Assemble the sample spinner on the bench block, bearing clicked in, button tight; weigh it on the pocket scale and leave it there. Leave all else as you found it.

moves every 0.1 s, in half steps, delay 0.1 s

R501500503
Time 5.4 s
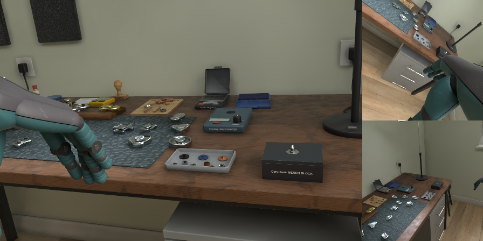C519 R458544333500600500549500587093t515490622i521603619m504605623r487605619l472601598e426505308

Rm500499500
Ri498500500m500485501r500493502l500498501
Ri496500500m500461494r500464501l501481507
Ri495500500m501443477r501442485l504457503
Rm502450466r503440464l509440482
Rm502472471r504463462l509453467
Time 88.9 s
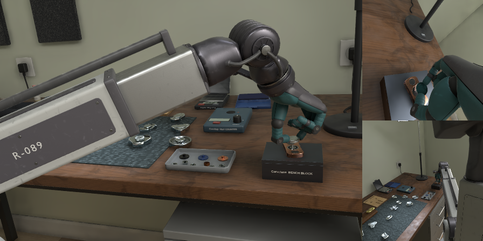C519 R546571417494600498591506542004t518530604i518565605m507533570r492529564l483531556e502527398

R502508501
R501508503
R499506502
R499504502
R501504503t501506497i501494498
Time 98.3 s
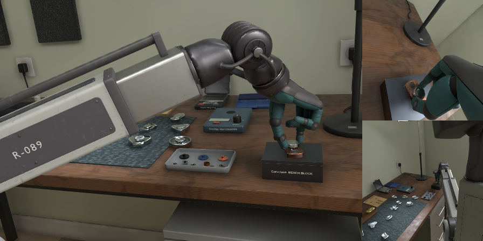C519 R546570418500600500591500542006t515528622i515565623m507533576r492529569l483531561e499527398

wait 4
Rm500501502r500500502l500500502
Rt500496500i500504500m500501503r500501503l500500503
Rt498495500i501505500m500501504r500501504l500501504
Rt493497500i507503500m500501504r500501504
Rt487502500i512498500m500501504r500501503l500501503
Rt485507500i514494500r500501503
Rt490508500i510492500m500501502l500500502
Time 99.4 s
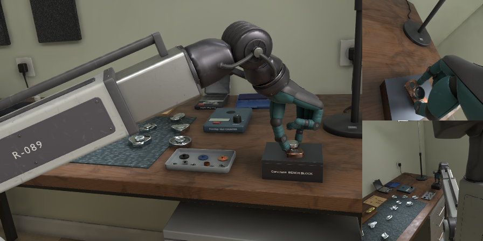C519 R546570418500600500591500542012t508525622i523569623m507535582r492531575l482531566e499527398

Rt498509500i502491499m500501502r500500502
Rt506511499i495489498l500501502
Rt510512498i493488497
Rt510507499i495493498m499500501r499501501
Rt510507499
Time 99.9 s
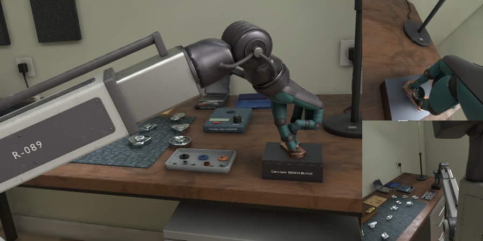C519 R546570418500600500591500542000t501535622i528558622m507536584r492531578l482532569e499527398

Rt510507498i495493498m500501502
Rt511507498i494493498
Rt512508497i494493497
Rt512508497i494492497r500500501l500500501
Rt512510496i494491497
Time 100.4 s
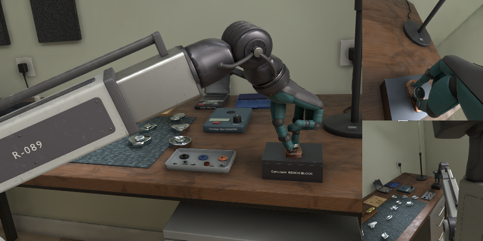C519 R546570418500600500591500542003t506531622i523562623m507537586r491532578l482532569e499527398

Rt511511496i495490497
hold
Rt503498500i498502500
Rt501495499i499505500
Rt500495500i500505500
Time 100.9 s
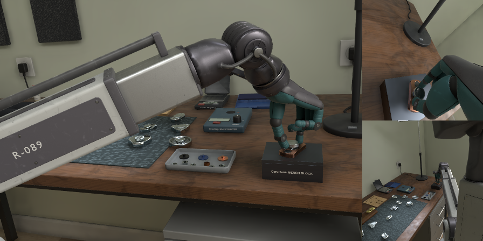C519 R546570418500600500591500542009t515528622i516566622m507537586r491532579l482532570e499527398

Rt496497500i504503500
Rt489501500i510499500
Rt485506500i514495500
Rt487508500i512493500
Rt495509500i505492500
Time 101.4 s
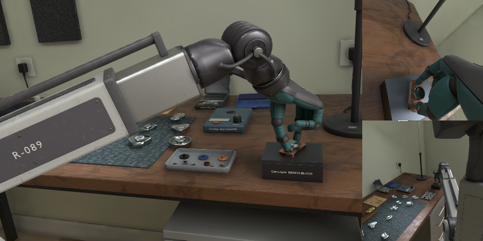C519 R546570418500600500591500542009t502528622i528566623m507537586r491532579l482532570e499527398

Rt504510499i498490498
Rt509512498i493488497
Rt511508499
hold
Rt510506499i495493499
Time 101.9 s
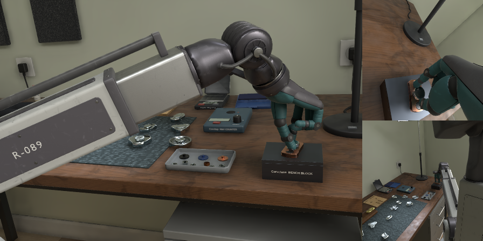C519 R546570418500600500591500542000t501535622i528558622m507537586r491532579l482532570e499527398

Rt511507498
Rt512507497i494493497
Rt512508497i493493497
Rt512509496
Rt512511496i495491497
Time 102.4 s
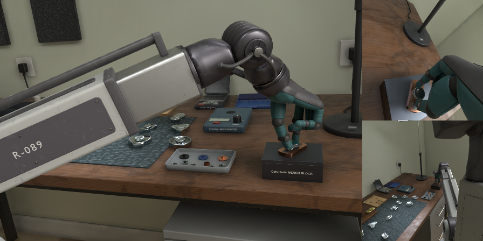C519 R546570418500600500591500542005t508530622i522562623m507537586r491532579l482532570e499527398

Ri496491497
Rt504499500i496502500
Rt502497500i498504500
Rt501495500i500505500
Rt498496500i503504500
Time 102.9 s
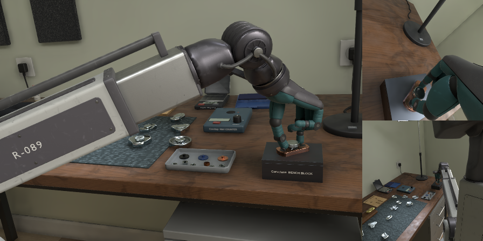C519 R546570418500600500591500542010t515527622i515567623m507537586r491532579l482532570e499527398

Rt492499500i508501500
Rt486504500i513496500
Rt485507500i513493500
Rt491508499i508492499
Rt500510499i500491498
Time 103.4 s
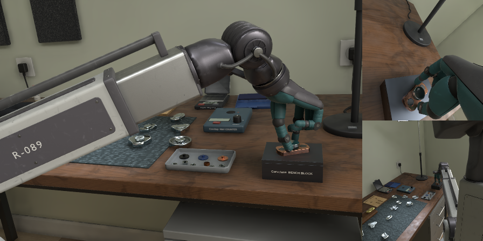C519 R546570418500600500591500542009t501528622i529566623m507537586r491532579l482532570e499527398

Rt508512499i495489498
Rt510512498i493489497
Rt510507499i495493498
Rt510507499
Rt511507498i495493498
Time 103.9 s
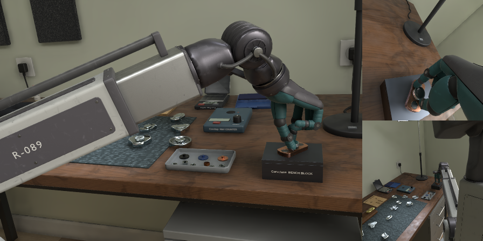C519 R546570418500600500591500542000t501534622i528558622m507537587r491532579l482532570e499527398

Rt511507498i494493498
Rt512508497i493493497
Rt512509496i494492497
Rt512510496i495491497
Rt510511496i496490497
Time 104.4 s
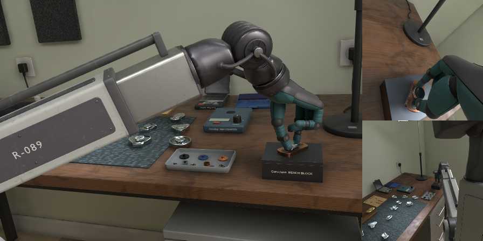C519 R546570418500600500591500542005t508530622i521563622m507537587r491532579l482532570e499527398

hold
Rt503498500i498503500
Rt501495500i499506501
Rt500495500i501505500
Rt494497500i506502500
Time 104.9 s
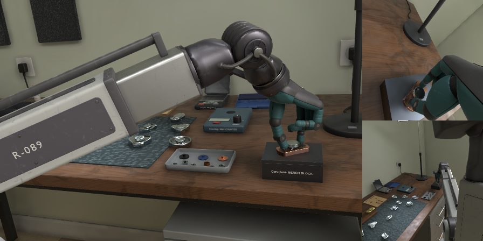C519 R546570418500600500591500542012t515526622i515569623m507537587r491532579l482532570e499527398

Rt488502500i512498500
Rt485506500i514494500
Rt489508500i510492500
Rt497509499i503492499
Rt505511499i497490498
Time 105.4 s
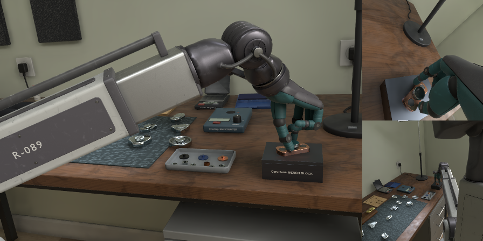C519 R546570418500600500591500542004t499531622i531563623m507537587r491532579l482532570e499527398

Rt509512498i493488497
Rt510508499i495492498
Rt510507499i495493498
Rt510507498i495493498
Rt510507498i494493498
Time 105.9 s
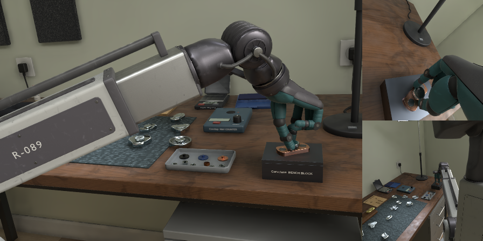C519 R546570418500600500591500542000t502534622i528558622m507537587r491532579l482532570e499527398

Rt511508497i494493497
Rt511509496i494493497
Rt511510496i494492497
Rt510511496i495491497
Ri497490498
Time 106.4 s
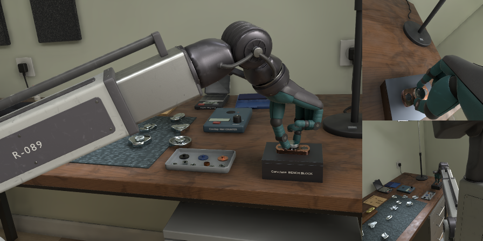C519 R546570418500600500591500542006t512529622i519563622m507537587r491532579l482532570e499527398

Rt501499500i497502500
Rt499496500i498505500
Rt499495500i499505500
Rt496496500i503503500
Rt490500500i510500500
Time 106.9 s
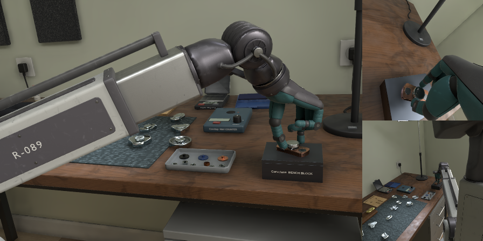C519 R546570418500600500591500542012t515526622i515568623m507537587r491532579l482532570e499527398

Rt485505500i514496500
Rt486508499i513493499
Rt493508499i506492499
Rt502510499i499490498
Rt508511499i494488498
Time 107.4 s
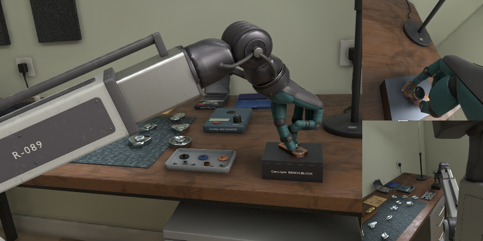C519 R546570418500600500591500542002t499532622i531561622m507537587r491532579l482532570e499527398

Rt509511499i493489497
Rt510507499i495493498
Rt510507499i495493498
Rt511507498i495493498
Rt511507498i494493498
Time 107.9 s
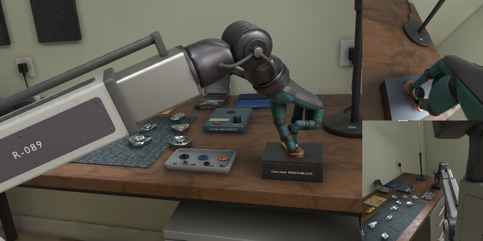C519 R546570418500600500591500542000t502534622i527559622m507537587r491532579l482532570e499527398

Rt512508497i494493497
Rt513509496i494492497
Rt512510496i495491497
Rt510511496i496490497
Rt508512496
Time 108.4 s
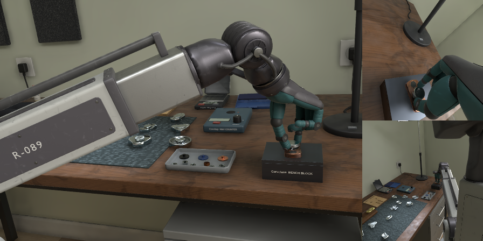C519 R546570418500600500591500542006t512529622i518564622m507537587r491532579l482532570e499527398

Rt502497500i498503500
Rt501495500i499506500
Rt498495500i501505500
Rt493498500i507502500
Rt487503500i512497500
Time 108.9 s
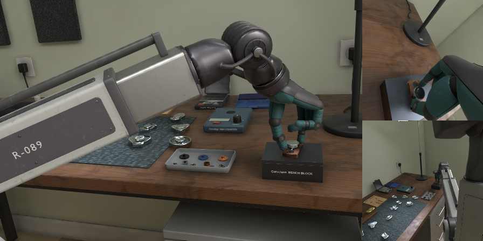C519 R546570418500600500591500542014t514525622i517570622m507537587r491532579l482532570e499527398

Rt485507500i514493500
Rt490508500i509492500
Rt499509499i502491499
Rt506511499i495489498
Rt509512498i493488497
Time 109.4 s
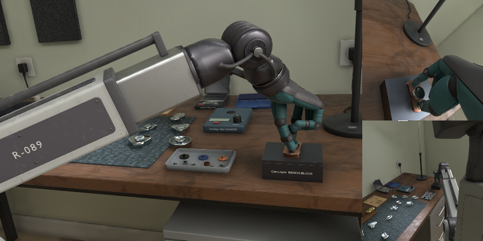C519 R546570418500600500591500542000t500534622i531559622m507537587r491532579l482532570e499527398

Rt510507499i495493498
hold
Rt511507498i495494498
Rt511507498i494493498
Rt512507497i494493497
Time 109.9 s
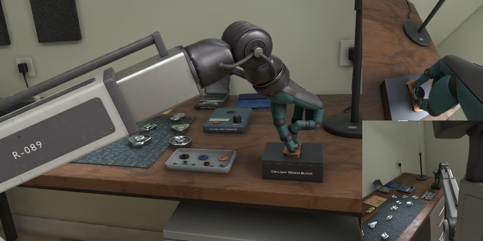C519 R546570418500600500591500542000t503533622i527560622m507537587r491532579l482532570e499527398

Rt512508497i494492497
Rt512510496i494491497
Ri495490497
Rt509512496i497490498
Rt503498500i497502500
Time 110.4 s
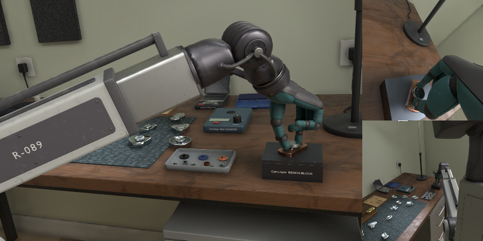C519 R546570418500600500591500542007t513529622i517564622m507537587r491532579l482532570e499527398

Rt502495500i499505500
Rt500495500i500505500
Rt496497500i505503500
Rt489501500i510499500
Rt485505500i514495500
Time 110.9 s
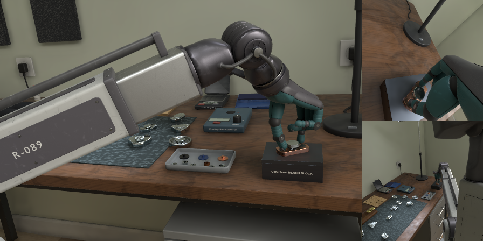C519 R546570418500600500591500542014t513524622i519570623m507537587r491532579l482532570e499527398

Rt487508500i512493500
Rt495509499i505492499
Rt503511499i497490498
Rt509512498i493488497
Rt510508499
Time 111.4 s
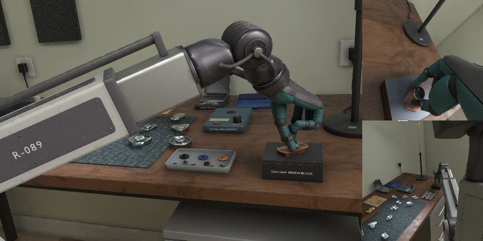C519 R546570418500600500591500542000t500535622i529558622m507537587r491532579l482532570e499527398

Rt510507499
Rt510507499i495493498
Rt511507498
Rt512508497i494493497
Rt512508497i493493498
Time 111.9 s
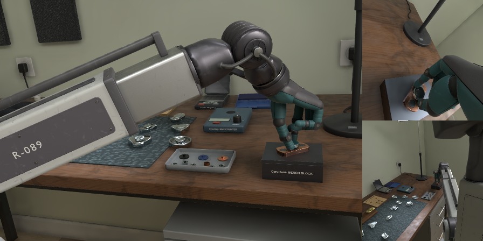C519 R546570418500600500591500542001t504533622i526560622m507537587r491532579l482532570e499527398

Rt512509496i493492497
Rt511510496
Rt509511496i497489497
Rt504499500i497501500
Rt502497500i498504500
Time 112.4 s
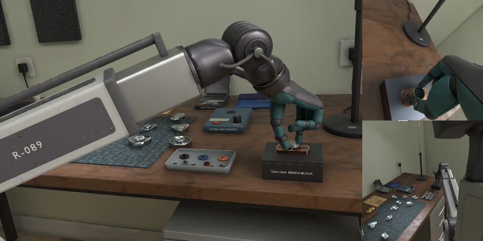C519 R546570418500600500591500542007t514529622i516564622m507537587r491532579l482532570e499527398

Rt501495500i499505500
Rt498496500i502504500
Rt492499500i508501500
Rt486504500i513496500
Rt485507500i514493500
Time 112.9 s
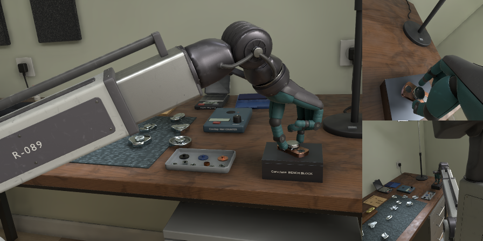C519 R546570418500600500591500542014t510525622i521569623m507537587r491532579l482532570e499527398

Rt491508500i508492500
Rt500510499i500491499
Rt508512499i495489498
Rt510512498i493488497
Rt510507499i495493498
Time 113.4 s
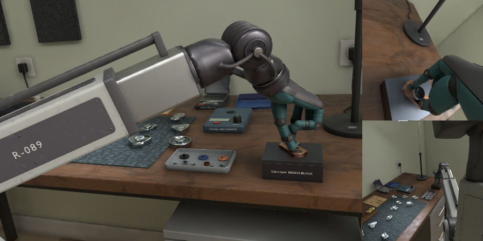C519 R546570418500600500591500542000t500535622i529557622m507537587r491532579l482532570e499527398

Rt510507498
Rt511507498i495494498
Rt511508498i494494498
Rt512509497i494493497
Rt511510496i494492497
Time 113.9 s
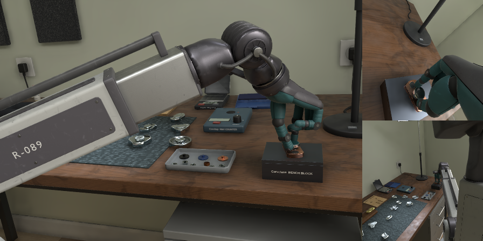C519 R546570418500600500591500542003t506531623i524561623m507537587r491532579l482532570e499527398

Rt511511496i495491497
Ri495490498
Rt507512496
Rt501498499i498503500
Rt499495499i499506500
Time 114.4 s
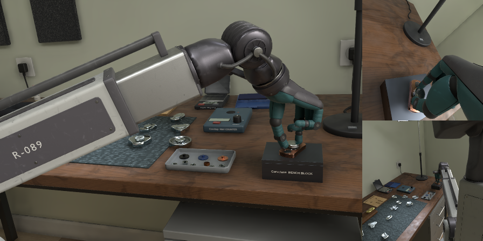C519 R546570418500600500591500542006t517529623i516564623m507537587r491532579l482532570e499527398

Rt498495500i501506500
Rt493497500i505503500
Rt488502500i512498499
Rt485506500i514494500
Rt489508500i511492500
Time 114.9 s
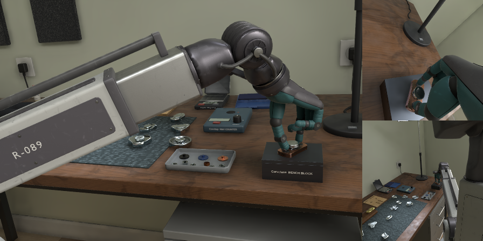C519 R546570418500600500591500542012t507526622i524568623m507537586r491532579l482532570e499527398

Rt496509500i503492499
Rt504511499i496489498
Rt509512498i493488497
Rt511507499i495492498
Ri495493498
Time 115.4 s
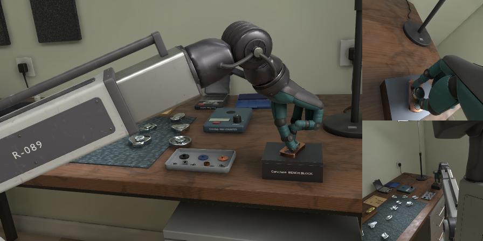C519 R546570418500600500591500542000t501535622i529558622m507537587r491532579l482532570e499527398

Rt510507498i495493498
Rt510507498i494493498
Rt511508497i494493497
Rt512508497i494492497
Rt512509496i494491497
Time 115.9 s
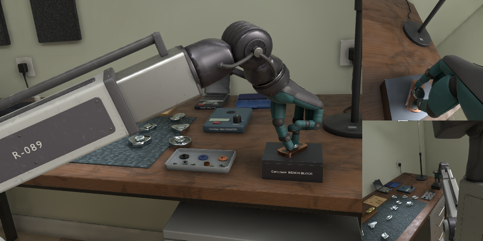C519 R546570418500600500591500542003t506531622i523562623m507537587r491532579l482532570e499527398

Rt511510496
Rt510512496i497489497
Rt503499500i497502500
Rt501496500i498504500
Rt500495500i499505500
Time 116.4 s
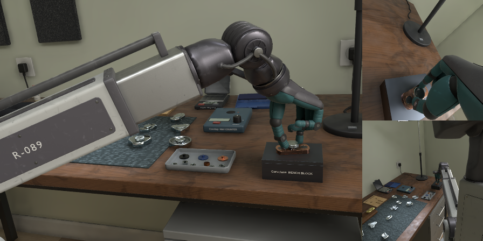C519 R546570418500600500591500542009t515528622i515566623m507537587r491532579l482532570e499527398

Rt497497500i504503500
Rt491500500i510500500
Rt486505500i514496500
Rt486507500i513493500
Rt493508500i506492500
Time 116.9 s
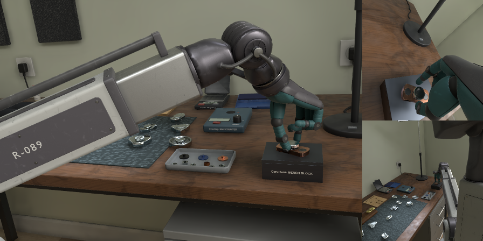C519 R546570418500600500591500542010t503527622i528567623m507537587r491532579l482532570e499527398

Rt502510499i499490498
Rt508512498i493488497
Rt509511498i493489497
Rt510507499i495493498
Rt511506499i496494498
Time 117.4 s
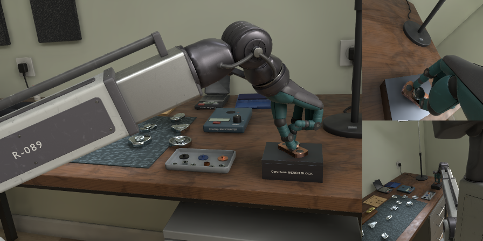C519 R546570418500600500591500542000t501535622i528558622m507537586r491532579l482532570e499527398

Rt511507498i495494498
Rt511507498i494493498
Rt512508497i494493498
Rt512509496i494492497
Rt511510496i494491497
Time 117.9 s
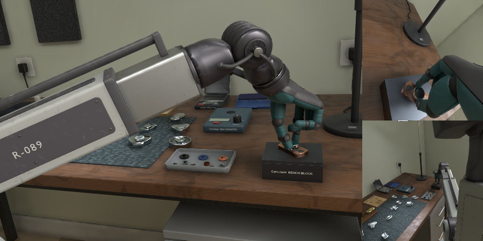C519 R546570418500600500591500542004t508531622i523562623m507537587r491532579l482532570e499527398

Rt510511496
hold
Rt502497500i498503500
Rt501495500i499506500
Rt498495500i501505500
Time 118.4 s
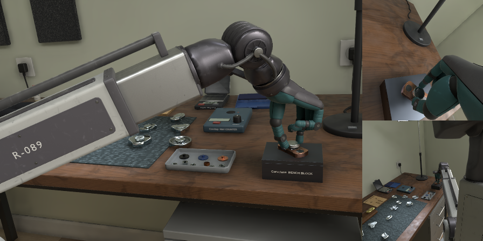C519 R546570418500600500591500542009t515528622i515566622m507537587r491532579l482532570e499527398

Rt493498500i507502500
Rt487503500i512497500
Rt485507500i514493500
Rt490508500i509492500
Rt499509499i502492499
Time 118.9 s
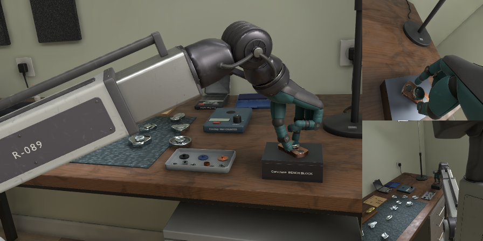C519 R546570418500600500591500542007t500529622i530565623m507537587r491532579l482532570e499527398

Rt506511499i495489498
Rt509512498i493488497
Rt510507499i495493498
Rt510507499
Rt511507498i495494498
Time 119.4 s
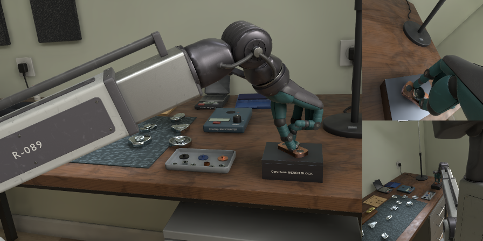C519 R546570418500600500591500542000t501535622i528558622m507537587r491532579l482532570e499527398

Rt511508498i494493498
Rt512508497i494493497
Rt512509496i494492497
Rt511510496i494491497
Rt510511496
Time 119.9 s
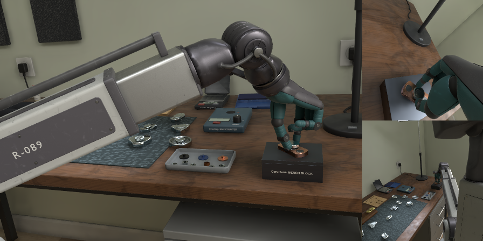C519 R546570418500600500591500542005t509530622i521563622m507537587r491532579l482532570e499527398

Rt508512496i497489498
Rt503498500i498502500
Rt501495500i499505500
Rt500495500i500505500
Rt496497500i505503500
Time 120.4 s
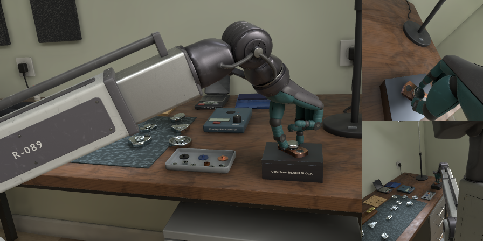C519 R546570418500600500591500542010t515527622i515567623m507537586r491532579l482532570e499527398

Rt489501500i511499500
Rt485505500i514495500
Rt487508500i512493500
Rt495509499i505492499
Rt503511499i497490498
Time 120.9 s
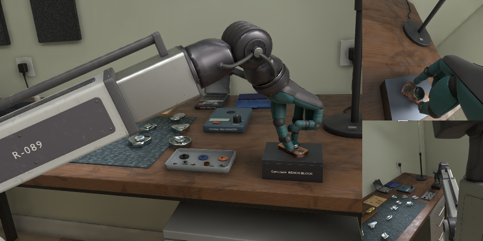C519 R546570418500600500591500542005t499530622i532564623m507537586r491532579l482532570e499527398

Rt509512498i493488497
Rt510508500
Rt510507499
Rt510507498i495493498
Rt510507497i494494498
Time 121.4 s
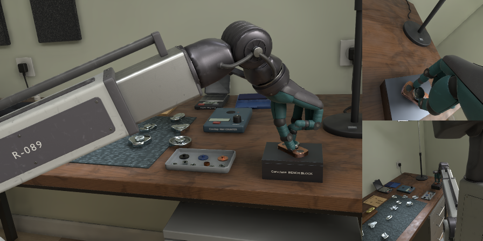C519 R546570418500600500591500542000t502534623i528558622m507537587r491532579l482532570e499527398

Rt511508497i493494498
Rt512509497
Rt511510496i494492497
Rt510511496i495491497
Rt508512496
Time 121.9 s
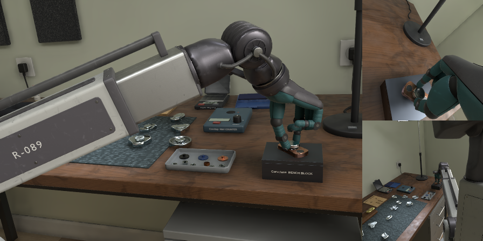C519 R546570418500600500591500542006t512529622i520563623m507537587r491532579l482532570e499527398

Rt502499500i497502500
Rt500496499i498504500
Rt499495499i499506500
Rt497496500i502504500
Rt491499500i508501500
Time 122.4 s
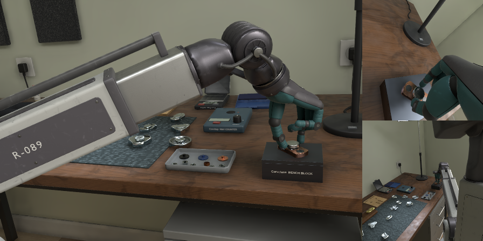C519 R546570418500600500591500542013t516525622i516569622m507537587r491532579l482532570e499527398

Rt486504500i513496500
Rt485508500i513493500
Rt492508500i508492500
Rt500510500i500491499
Rt507511499i494488498
